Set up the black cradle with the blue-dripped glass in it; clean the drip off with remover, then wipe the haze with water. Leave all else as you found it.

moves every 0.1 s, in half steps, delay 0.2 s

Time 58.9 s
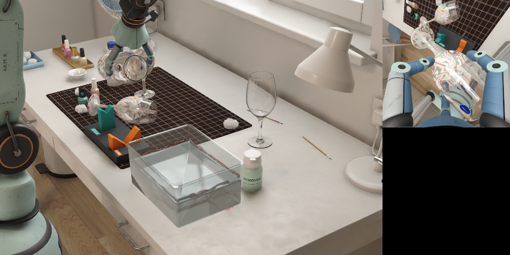C528 R452650633473586542537550422077t500466645i547524647m453524647e406567553

R471588546527494508500
R472586541522494506500m519495498
R482582529515496503500
R492576514508498502500
R497560504i481495498
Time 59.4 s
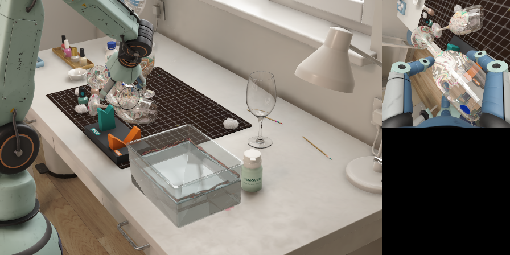C528 R443672647464572559538570439077t500466645i547525647m453524647e418571563

R499544498
R499522498
R500508500m519495498
hold
hold
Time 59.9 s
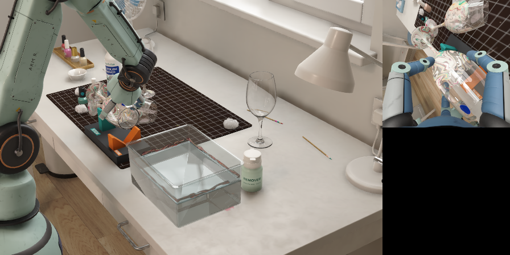C528 R442687649463569562538572442077t500466645i547525647m453524647e426575571

hold
R501502497
R501506497
R501508497503500501500
R500510496
R500510496m519496498
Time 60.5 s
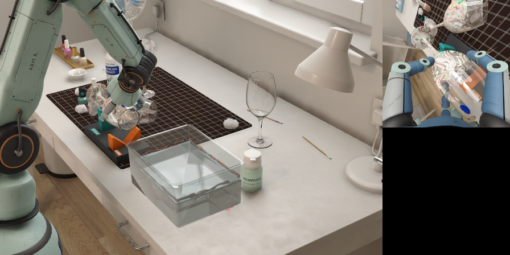C528 R442688649463570562538572442077t500466645i547525647m453524647e427575572

R499510498
R500512500
R500512500m519495498
R501510497
R501508497
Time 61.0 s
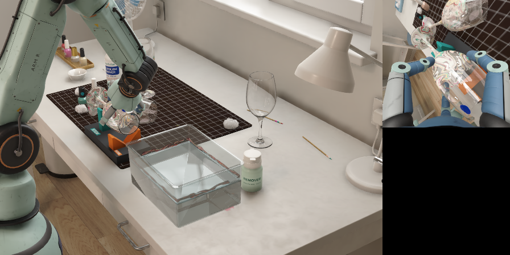C528 R442691648463569562538573443077t500466645i547525647m453525647e429577573

R500510500
R500510500
R500510500i481496498
R500510500
R500510500
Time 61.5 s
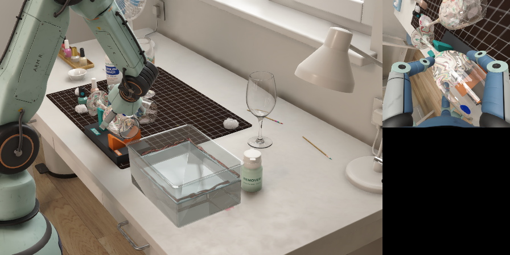C528 R442694648463569562538573443077t500466645i547525647m453525647e430578575

R500510500
R500512500
R500498500
hold
hold
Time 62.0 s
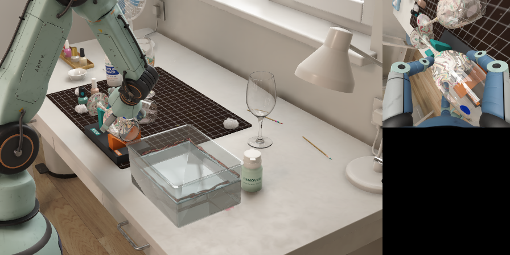C528 R442696648463569562538573443077t500465645i547524646m453523646e432579576

Rm519496498
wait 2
Rt500502500i490498500m510498500
Rt500499500i499500500m500499500
Rt500498500i502501500m498501500
Rt500496500i503502500m497502500
Rt500483501i508506500m492506500
Rt500472501i517512499m483512499
Rt500475501i512509500m489509500
